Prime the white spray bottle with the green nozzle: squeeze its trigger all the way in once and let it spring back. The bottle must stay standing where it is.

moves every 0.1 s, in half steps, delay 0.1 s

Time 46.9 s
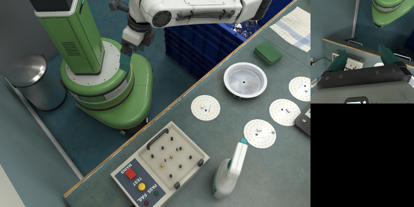C562 R470661377471595490541521589094e560637405

hold
R506500492498498493500
R518502479495496481500
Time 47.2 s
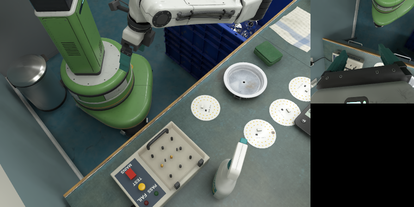C562 R470661377471595490541521589094e560637405

R531504463491496467500
R541502451488494456500e476418482
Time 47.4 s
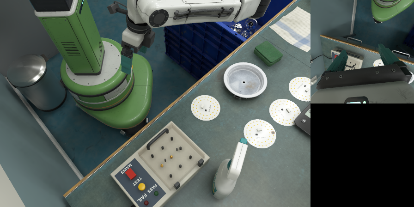C562 R472662374480597488541520589094e559633404

R548502443484492450500e469394487
R550498440486492449500e461394488
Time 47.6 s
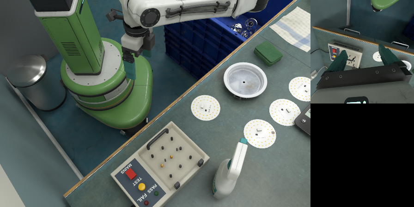C562 R475662370492598484542517589094e556626402

R553498437486492449500e452416483
R554494433486492449500
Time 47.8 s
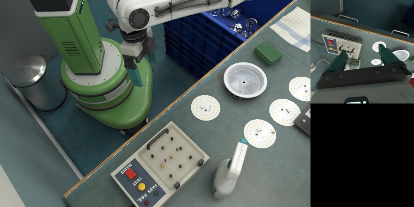C562 R481662364511597479542514590094e552614401

R556492427486492449500
R560492420486492449500
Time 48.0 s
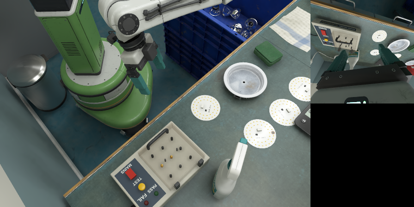C562 R488662355534591474542510590094e547608399

R562494414486492452500
R565494411486494454500e451478477
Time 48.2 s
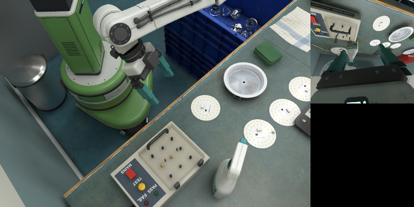C562 R494661346550582471541507591094e542604396

R566496409489496460500e457486480
R566498409491496467500e466498482
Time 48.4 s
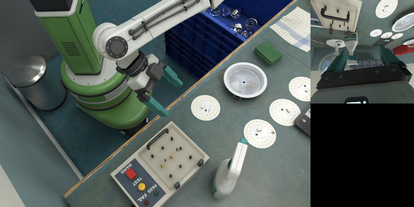C562 R500660339560574470539505592094e536602394

R566502412493498474500e476512482
R566504412495498481500e483518483
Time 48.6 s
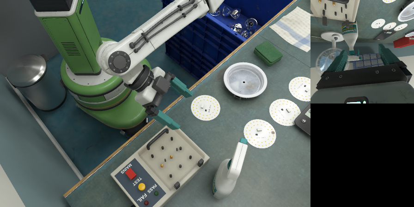C562 R508660327571563469538503592094e533601392

R568510413497500485500e487524484
R566516415498500490500e493530486
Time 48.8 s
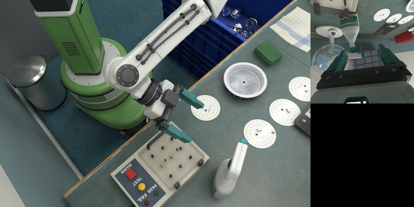C562 R515660318575558469537501593094e531603390

R562516427500502494500e500538487
R550516440e502534488
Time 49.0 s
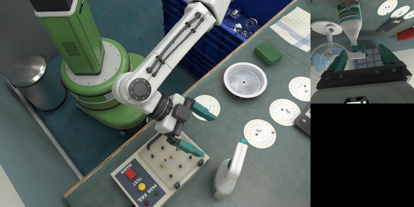C562 R522662310577555469537500593094e529606388

R532512462
R514508483
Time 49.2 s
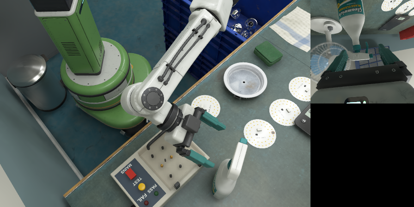C562 R527663304578554469538500593094e529609387

hold
hold
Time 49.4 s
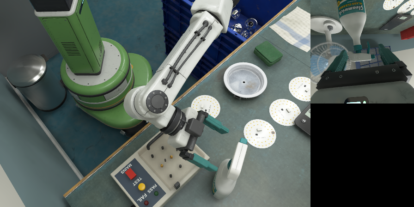C562 R528663303578555468538500593094e529610387

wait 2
R500502500500500500497
R508512494
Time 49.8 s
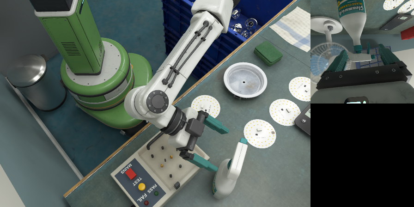C562 R528664303577555468538500592094e530610387

R517524486500500500492
R525532482
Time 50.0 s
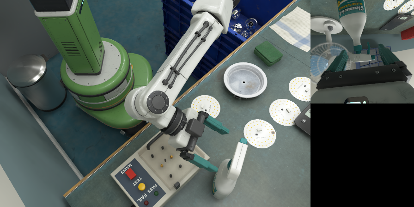C562 R529664302577555468538500592091e530611386

R530532483500500500495
R533528486
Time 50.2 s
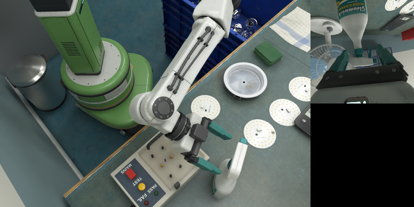C562 R531668300577555468538500592086e530614386

R532524487500500500494
R526516488
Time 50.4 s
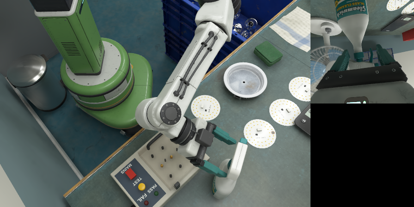C562 R535671299578555468538500593081e531616386

R518514491500500500491
R512508495
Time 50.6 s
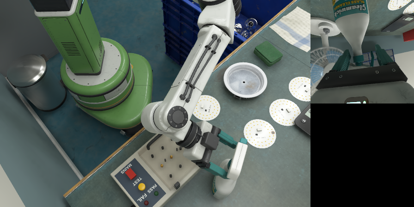C562 R538673298578555469538500593075e531618386

R507504498498500499490
hold
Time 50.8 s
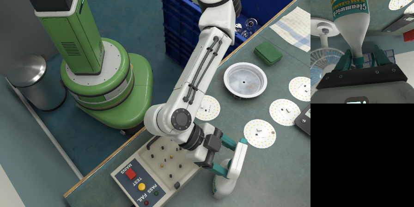C562 R539674297578555469538500593066e531619385

R501500498500500500490
R500500497502500501490e493492499
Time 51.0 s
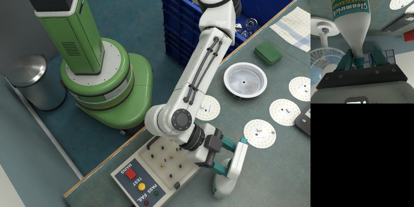C562 R539674297578554468538500593059e532619385

R498500496502500501490e491494498
R497500497501500498490e494502498
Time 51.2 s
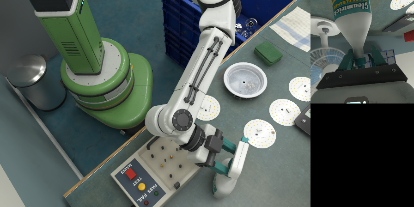C562 R540674296577555468538501593052e531619385

R500498500e495502496
R500498500501500498494
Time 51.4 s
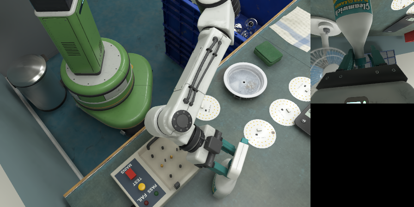C562 R539675296577554468538501592050e531619385

hold
R502498501
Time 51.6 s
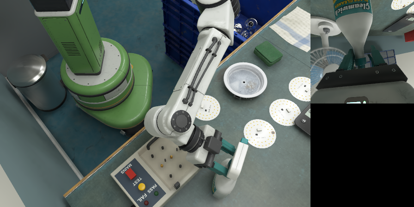C562 R539675296577554467538501592050e530619385

hold
hold
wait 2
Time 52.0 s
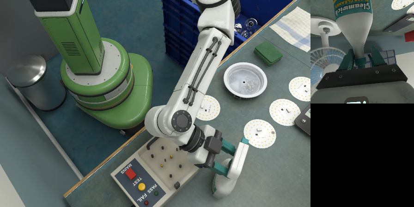C562 R539675296577554467538501592050e531619385

R500498503503500500510
R502498504503500500522
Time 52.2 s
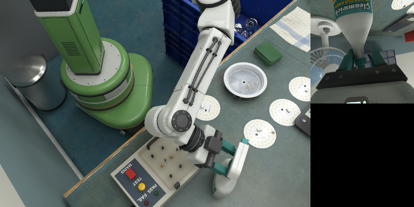C562 R539675296577554467538501592059e531619385

R500498506
R500498506501500498511
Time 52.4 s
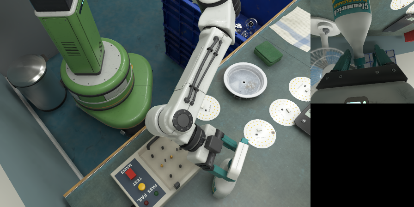C562 R540674296577555468538500592072e531618385

R502500504
hold
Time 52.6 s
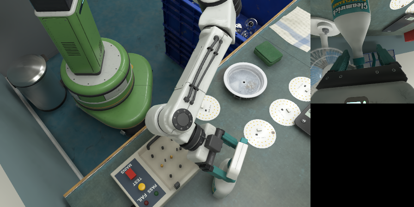C562 R540674297578554468538500592081e531618386

hold
R496498502500500500506
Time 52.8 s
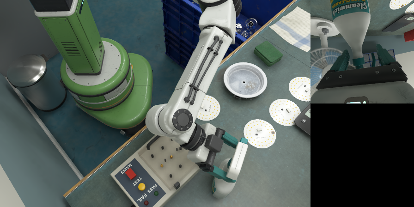C562 R540674297578554468538500592081e531618386

R484488507
R467476514500500500506
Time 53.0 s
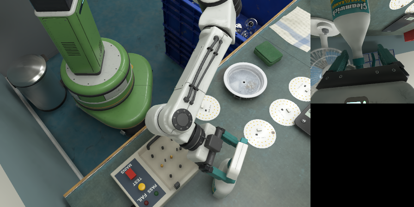C562 R539674297578554468538500592087e531618386

R448462522
R433454527
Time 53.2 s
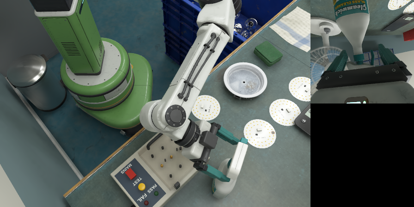C562 R535671299578554468538500592093e531617386

R426448529e474462499
R429450529e470460498
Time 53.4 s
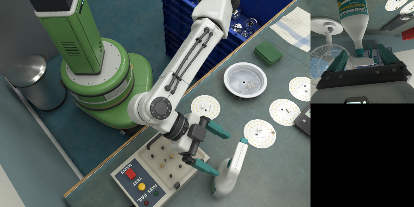C562 R528666302577554468538500592093e530614386

R443458525500498500500
R456470518
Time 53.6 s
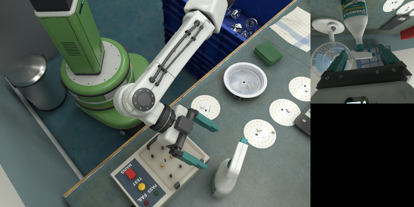C562 R520661305578554468538500592093e526609386

R478486510
hold
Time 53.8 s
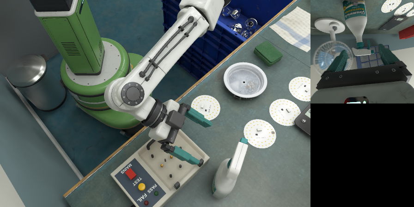C562 R517658306578554468538500593093e525607385

R500498500
hold
